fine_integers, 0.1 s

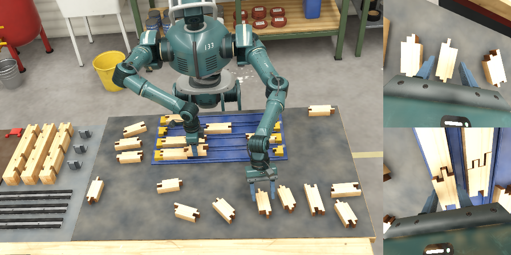R 460 -6 51, 1 1 -100, -100 -1 -1, 43. L 713 264 53, 41 5 -91, 14 -99 0, 59. Base. Camera 1688 226 1332, -72 -14 -68, -8 99 -12
45966,-613,5088,-22297,22002,1,4320,71334,26373,5330,-30394,-2121,-6517,5919,0,0,0

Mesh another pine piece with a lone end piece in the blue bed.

45947,-710,3688,-22298,21993,-15,3381,71413,26256,3530,-30392,-2126,-6522,5919,7,0,-2
